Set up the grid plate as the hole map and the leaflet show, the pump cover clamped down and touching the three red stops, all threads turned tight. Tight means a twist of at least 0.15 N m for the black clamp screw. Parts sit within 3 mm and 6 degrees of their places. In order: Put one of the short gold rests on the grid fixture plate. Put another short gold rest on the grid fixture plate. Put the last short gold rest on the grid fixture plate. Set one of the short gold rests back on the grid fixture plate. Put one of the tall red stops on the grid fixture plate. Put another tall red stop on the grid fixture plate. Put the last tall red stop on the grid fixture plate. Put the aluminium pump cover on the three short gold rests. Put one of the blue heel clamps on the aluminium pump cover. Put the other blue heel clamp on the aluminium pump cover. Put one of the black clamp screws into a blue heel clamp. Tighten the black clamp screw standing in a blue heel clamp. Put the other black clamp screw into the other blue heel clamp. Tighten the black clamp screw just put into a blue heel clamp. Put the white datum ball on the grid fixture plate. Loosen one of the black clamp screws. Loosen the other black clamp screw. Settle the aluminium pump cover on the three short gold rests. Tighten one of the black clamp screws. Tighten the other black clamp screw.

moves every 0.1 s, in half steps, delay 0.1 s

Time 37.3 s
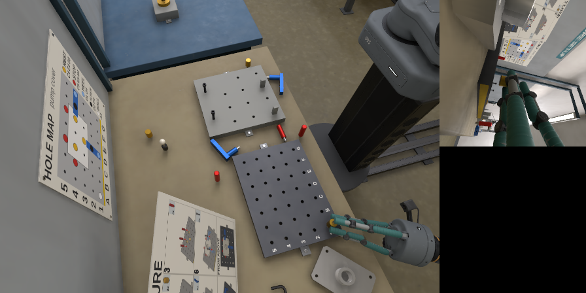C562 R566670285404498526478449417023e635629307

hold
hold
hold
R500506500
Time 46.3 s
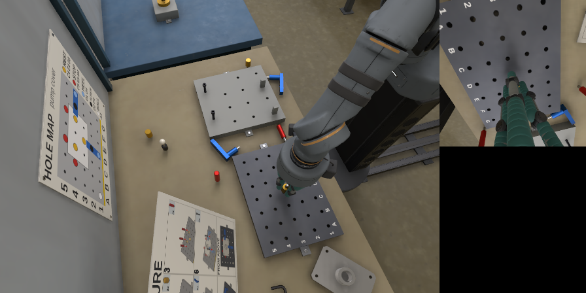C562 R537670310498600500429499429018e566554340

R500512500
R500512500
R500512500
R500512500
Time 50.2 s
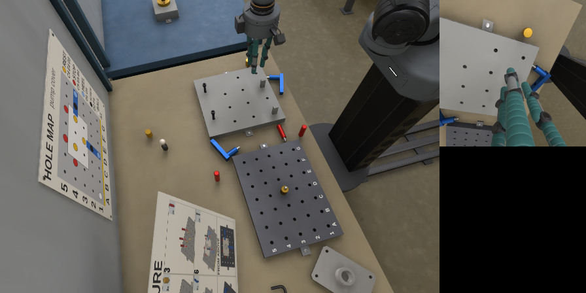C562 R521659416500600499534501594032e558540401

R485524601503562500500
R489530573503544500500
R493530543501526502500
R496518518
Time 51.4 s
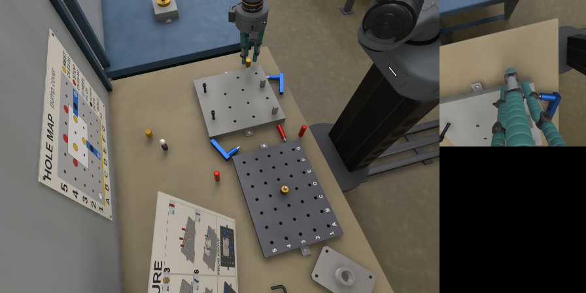C562 R517672435501600500571499571032e548551418

R502518499
R500510500
hold
hold
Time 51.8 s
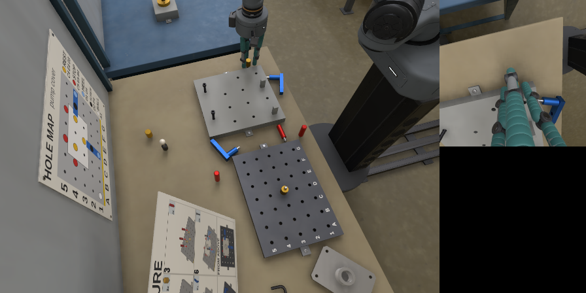C562 R517676435500600500571500571032e546553419

hold
R500500500500500500468
hold
hold
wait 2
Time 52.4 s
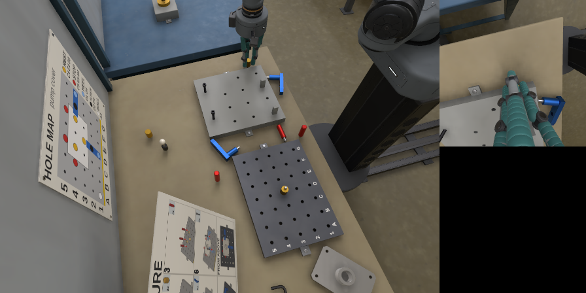C562 R517676435500600500571500571019e546553419

hold
hold
hold
hold
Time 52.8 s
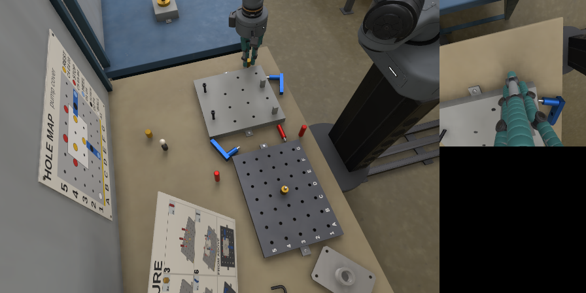C562 R517676435500600500571500571018e546553419

hold
R502480499
R501460492
R503450465
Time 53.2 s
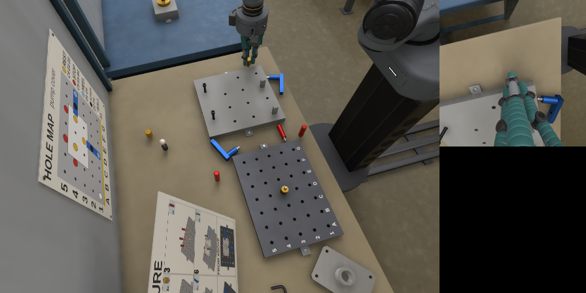C562 R517673435500600501571500571018e547552418

R504454431
R505462407
R505472397
R507480393
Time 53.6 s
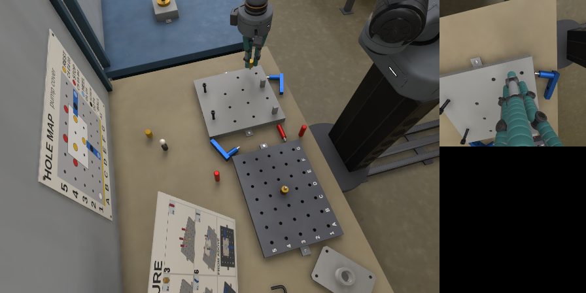C562 R518664420500600501571500571018e553545407

R506484391
R506488388
R506490388
R507494390
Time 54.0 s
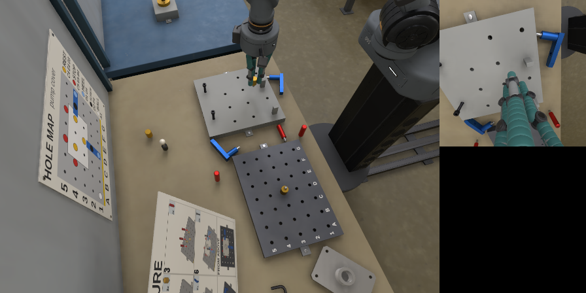C562 R520661396500600501571499571018e557542392

R506496391
R505498389
R506498388
R506500388
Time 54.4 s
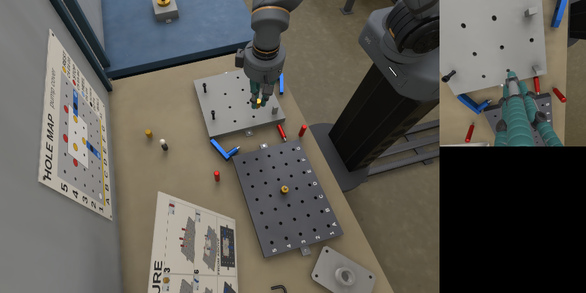C562 R521660372500600501571499571018e561543377

R507502390
R507504390
R507506390
R505510389
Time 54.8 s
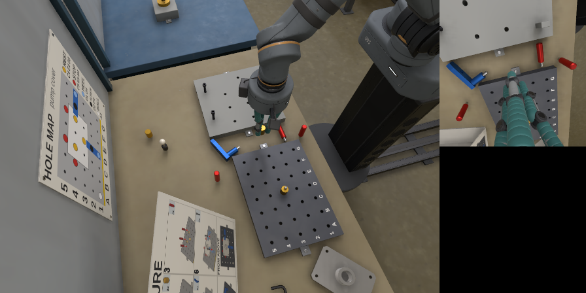C562 R523660348500600502571499571018e563546363

R505514389
R505518394
R506522404
R504528428
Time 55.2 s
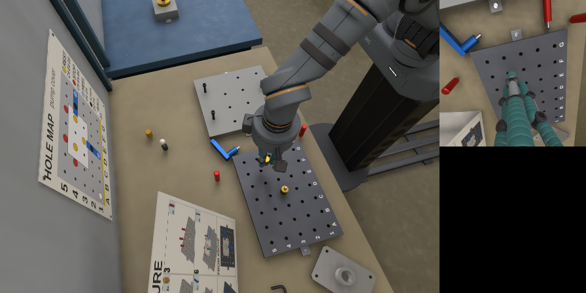C562 R524664325501600502571498571018e563552350

R503528455
R500518480
hold
hold
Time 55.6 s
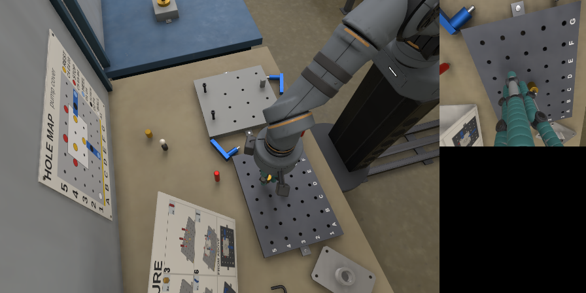C562 R525668316500600501571499571018e563558343

hold
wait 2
R500504500499500498500
R500510500500500497500
R498510501
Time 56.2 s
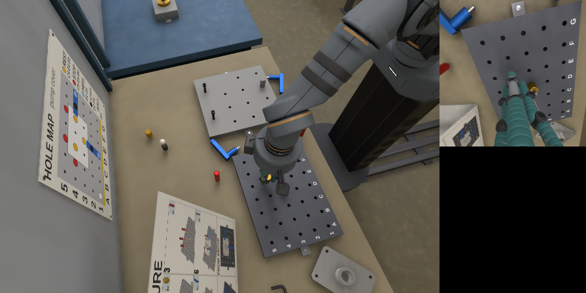C562 R525668317500600501571499571018e562558343

R498508501
R500508500
R500510500
R500512500
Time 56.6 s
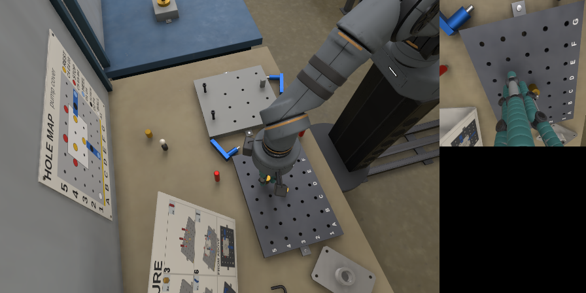C562 R525671317501600501571498571018e561560342

R500514500e502512496
R500514500
R500512500
R500506500
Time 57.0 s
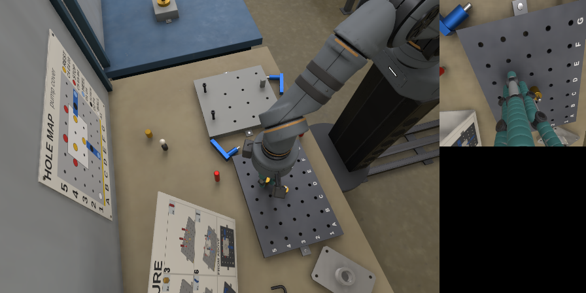C562 R525673317501600501571498571018e561562342

R500502500
hold
hold
R500500500500500500514
hold
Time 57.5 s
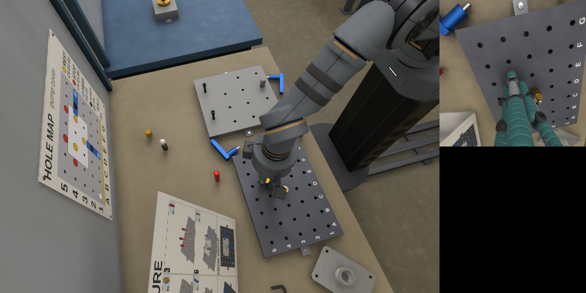C562 R525674317501600501571499571018e561562341

hold
hold
hold
hold
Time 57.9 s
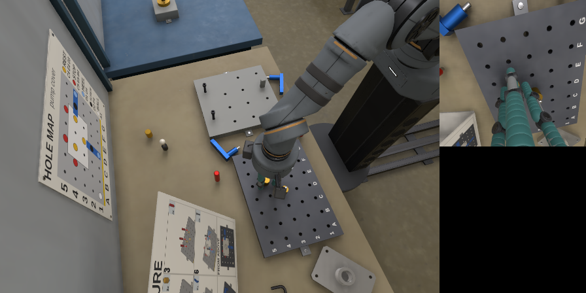C562 R525674317501600501571499571032e561562341

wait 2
R500486500
R500472500
R500464500
R501464502
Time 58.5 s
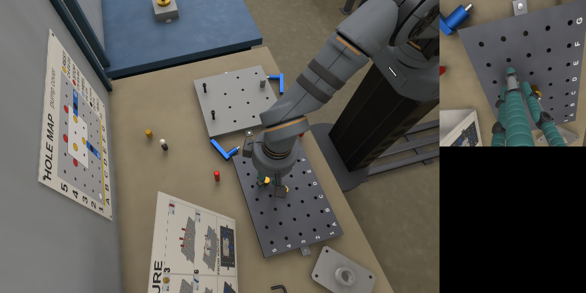C562 R524671317501600501571499571032e562561342

R500464500
R500468500
R500480500
hold
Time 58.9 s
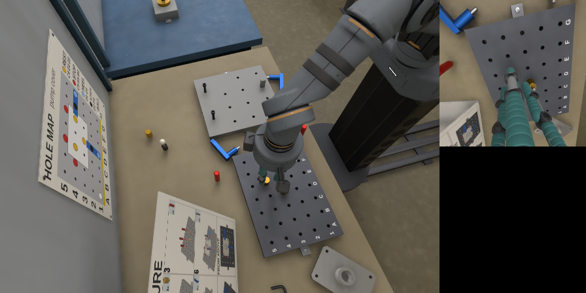C562 R525664317501600501571499571032e564556344

hold
hold
B504500500
B517500500
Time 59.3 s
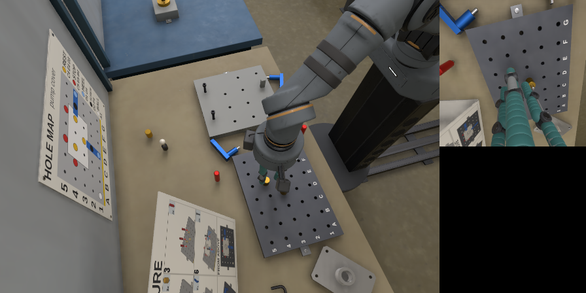C562 R525663317501600501571498571032e564556344

B531500500
B539500500
B535500500
B521500500
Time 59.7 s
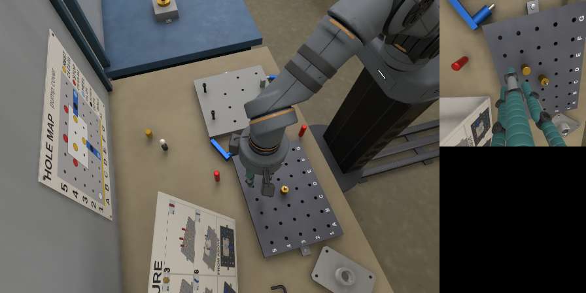C562 R514663314501600501571499571032e553556341

hold
hold
hold
hold
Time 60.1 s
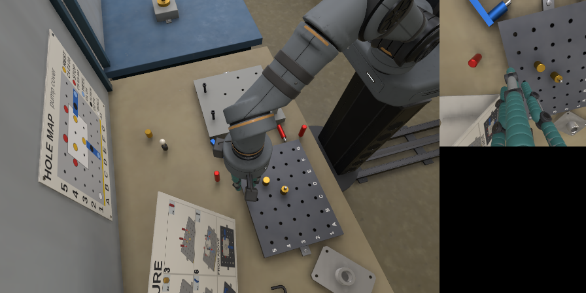C562 R509663312501600501571498571032e548556339

hold
R500500500
hold
hold
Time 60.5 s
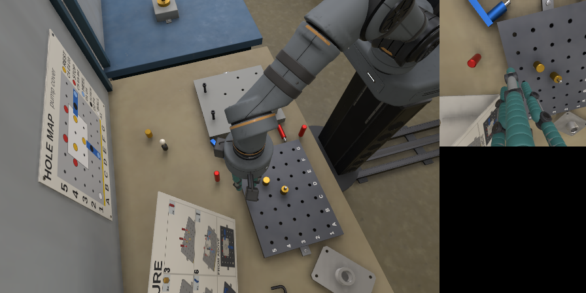C562 R509663312501600501571498571032e548556340

hold
R481500512500500500510
R460500527500500503500
R435498544498500504500
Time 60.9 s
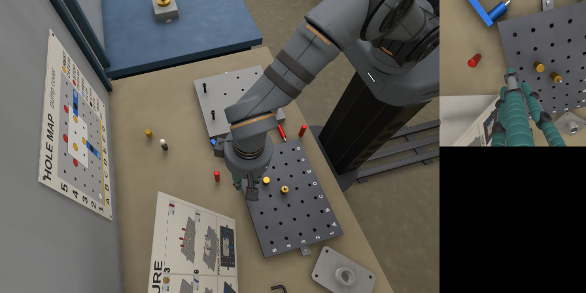C562 R508663313501600501571499571033e547556340

R422496553498500507500
R413494558498500507500
R412492559498500507500
R410492561497500510500
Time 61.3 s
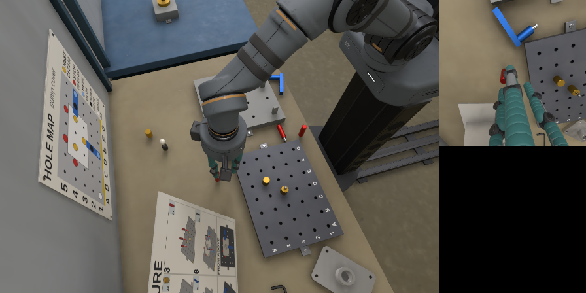C562 R492662324497600500570502571042e539558347

R411492562497500510500
R411492562497500510500
R410490561497500510500
R412494559497500510500
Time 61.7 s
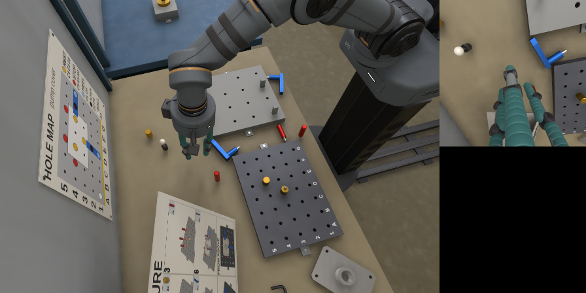C562 R473660337491600498570508571042e529561357

R409496559497500510500
R409498559498500507500
R409502559498500507500
R414514555497500510500
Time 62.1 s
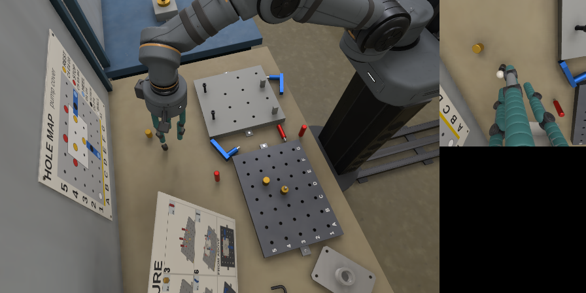C562 R453659350486599497570512571042e518569367

R420524548497500510500
R441532531
R461534515498500504500
R481522502
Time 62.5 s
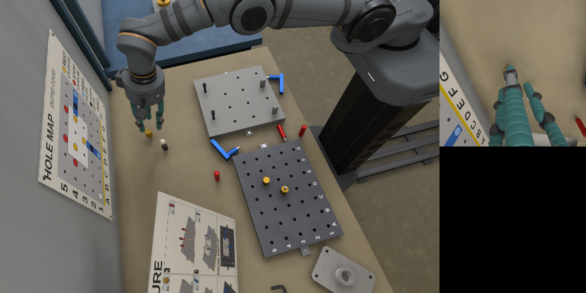C562 R437664360482598496569516570042e508583376

hold
hold
hold
R497518500
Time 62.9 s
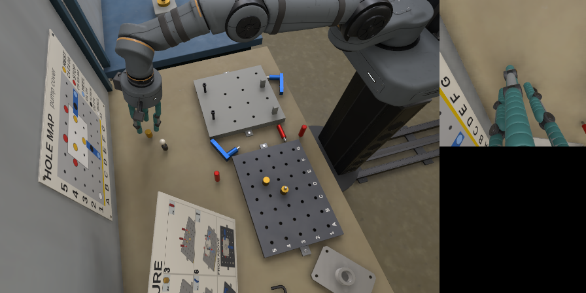C562 R435666360480598495569517571042e506587377

R495534497
R492538496
R492534499498500501500
R494528499
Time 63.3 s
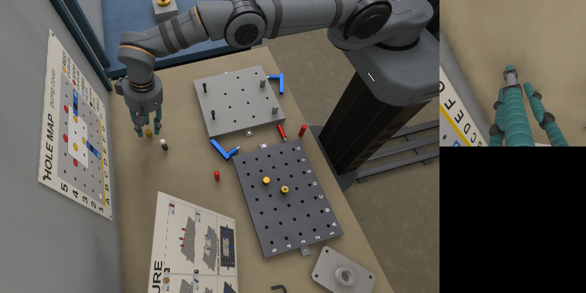C562 R434672360480598495569517571042e505592377

R496518498
R496508498
hold
hold
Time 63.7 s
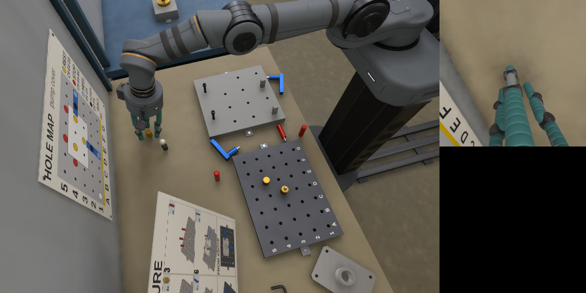C562 R433676360480598495569518570042e505597378

hold
R500500500500500500460
R500500500500500500460
R500500500500500500460
R500500500500500500462
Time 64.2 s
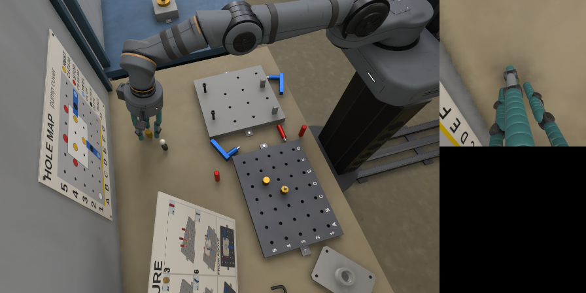C562 R433676360480598495569518570038e505597378

hold
hold
hold
hold
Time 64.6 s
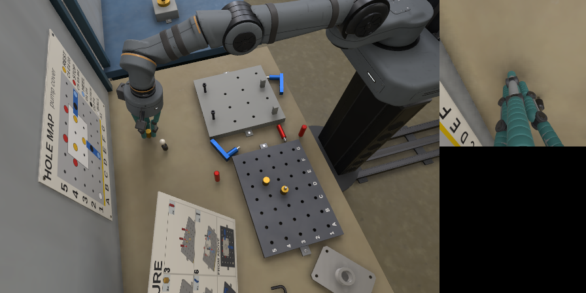C562 R433676360480598495569518570019e505597378

hold
hold
hold
hold
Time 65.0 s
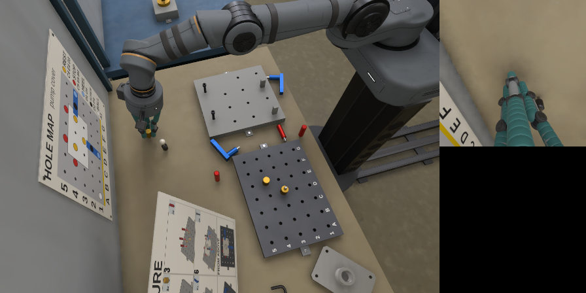C562 R433676360480598495569518570018e505597378

R500482500
R503462498
R517442489502500499500
R535432477500500497500
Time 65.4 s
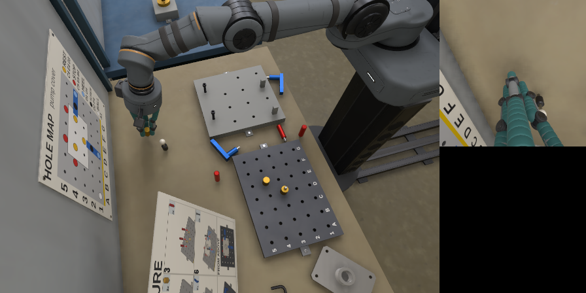C562 R433672360480598494569518570018e505593378

R558434464502500496500
R574444455503500495500
R583456447502500493500
R586466445502502493500
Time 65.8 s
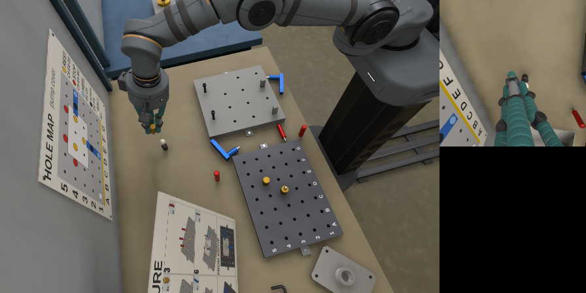C562 R444659353481598495569517570018e513573371

R589476445502502493500e561448452
R591482444502500493500
R591486441502500493500
R589488442502500493500
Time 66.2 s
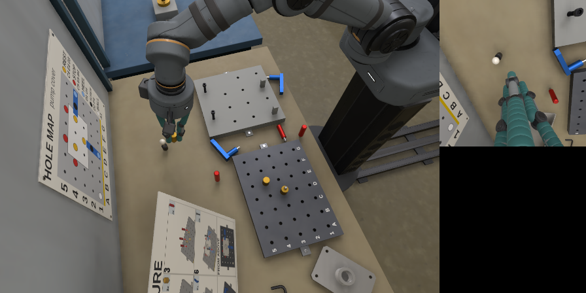C562 R462653341485599495570514570018e527560362

R591494444502500493500
R589496442502500493500
R591500441502500493500
R589502442502500493500
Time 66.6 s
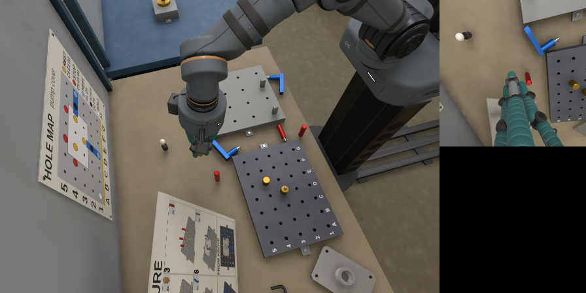C562 R482651329488599496570511570018e539553353

R589506442502500493500
R589510442
R587514442501498494500
R588518443501500494500
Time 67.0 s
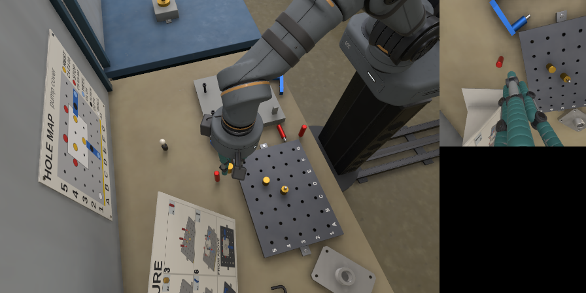C562 R501652316492600498571507570018e550550345

R586524445501500494500
R585532446502500496500
R577542449502500496500
R565550456502500496500
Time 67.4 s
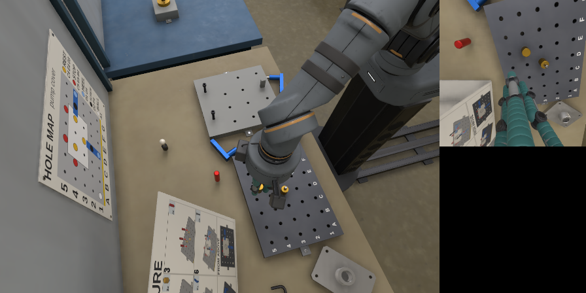C562 R520657304495600499571504570018e560550336

R542550472499500496500
R520542487
R506522498
hold
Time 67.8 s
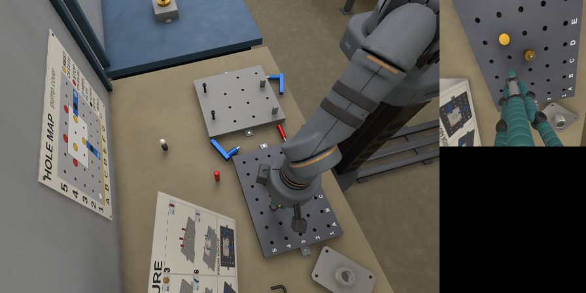C562 R530668298498600499571502571018e562555330

R500500500
R500500500
hold
R500504500504500499500
